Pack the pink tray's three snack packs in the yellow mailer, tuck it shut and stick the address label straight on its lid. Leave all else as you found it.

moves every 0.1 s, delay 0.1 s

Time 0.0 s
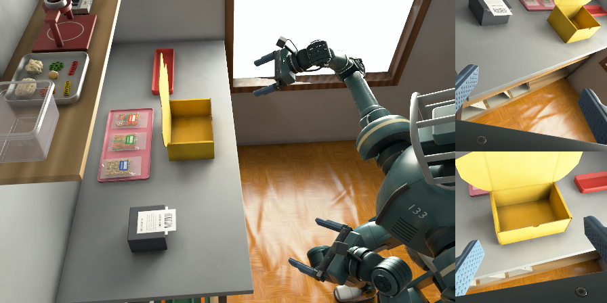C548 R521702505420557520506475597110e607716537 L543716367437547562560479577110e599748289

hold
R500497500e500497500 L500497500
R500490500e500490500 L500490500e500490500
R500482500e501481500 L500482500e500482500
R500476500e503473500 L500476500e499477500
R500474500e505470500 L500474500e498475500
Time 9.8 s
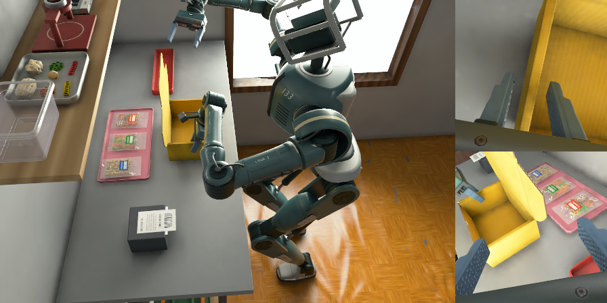C548 R457720583467546418407500537097e548710634 L467765488464593497493500600036e493718416

L500500500500500500496
L500500500500500500496
L500500500500500500496
L500500500500500500496
L500500500500500500496
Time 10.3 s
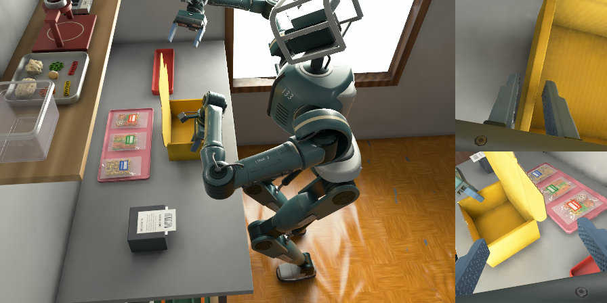C548 R457720583467546418407500537097e548710634 L467765488464593497493500600026e493718416

L500500500500500500496
L500500500500500500496
L500500500500500500496
L500500500500500500496
L500500500500500500496
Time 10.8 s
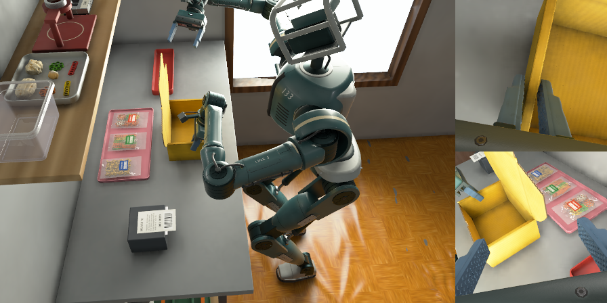C548 R457720583467546418407500537097e548710634 L467765488464593497493500600016e493718416

L500500500500500500496
L500500500500500500497
hold
L500500500500500500497
hold
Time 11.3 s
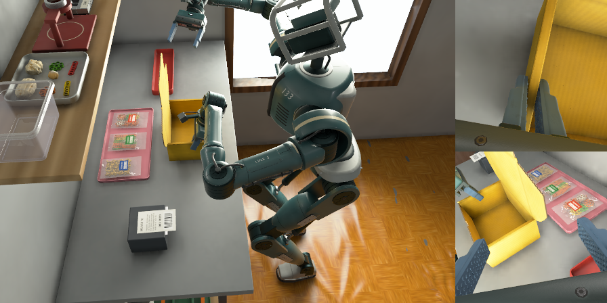C548 R457720583467546418407500537097e548710634 L467765488464593497493500600010e493718416

hold
hold
L503499505
L506499510
L507499517
L507500522
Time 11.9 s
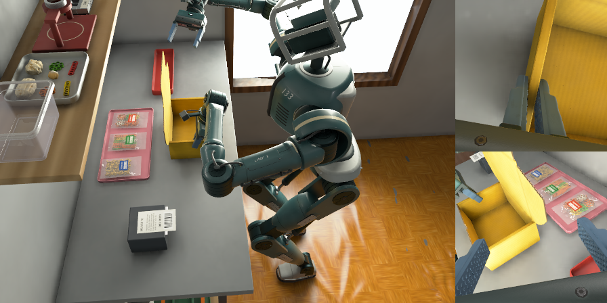C548 R457720583467546418407500537097e548710634 L469765491464593497493500600009e492718417

L506500525
L505500524
L502500520
L501500515501500500521
L500500508
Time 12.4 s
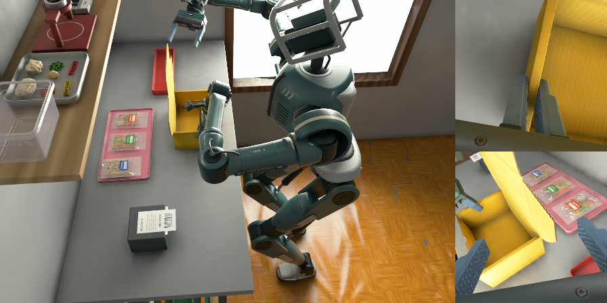C548 R457720583467546418407500537097e548710634 L471765503464593497493500600010e489718429

hold
hold
hold
hold
L502490500
L504480499500500500540
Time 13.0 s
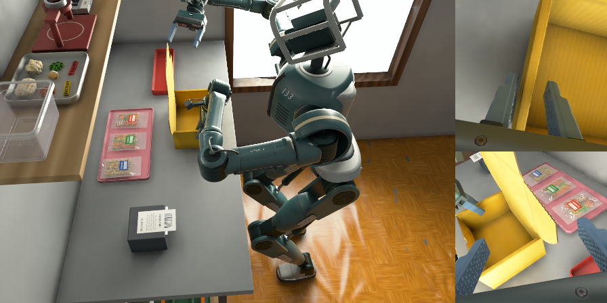C548 R457720583467546418407500537097e548710634 L471765504464593498493500600030e489719431

L506472492500500500540e500479493
L506471481499500500540e503470482
L503476465499500500540e508476466
L500485453500500499540e514490454
L497490447500499499538e519497449
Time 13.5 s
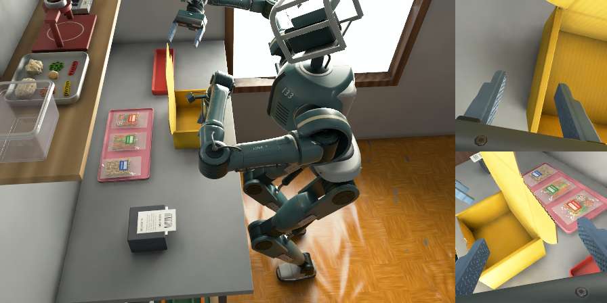C548 R457720583467546418407500537097e548710634 L474752496464593497493500600059e490708423

L493489446
L488490448
L482491449
R500500500 L473493455
L464495461
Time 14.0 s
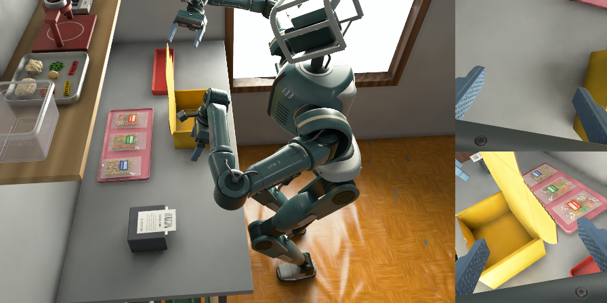C548 R457720583467546418407500537097e548710634 L469746468464593498492499600097e502707397

L455498474
L449501485
L447504498500500499500
L447507507
L448509515
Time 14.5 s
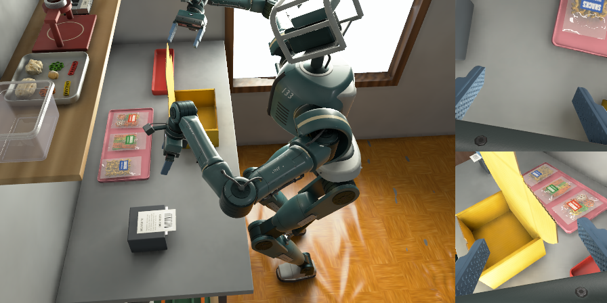C548 R457720583467546418407500537097e548710634 L445745456466594498492499600097e503708396

L450511520
L451513525500499501500
L453514528
L456515529
L460516529500500500500
